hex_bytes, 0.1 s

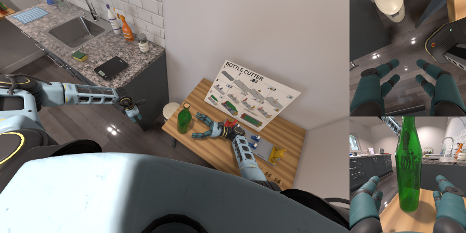R 124 618 253, -96 2 26, 26 0 96, 112, tips 18 -64 131, 19 64 131, -19 64 131, -19 -64 131. L -245 672 331, 0 100 0, 53 0 -84, 33, tips 19 25 131, 19 -25 131, -19 -25 131, -19 25 131. Base. Camera 743, 0 89 45, 100 0 0

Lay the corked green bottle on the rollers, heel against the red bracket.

7FA801808800800800000800800800800800800800800800800800800800800800800800800B35800800800800800800800800800800800800800800800
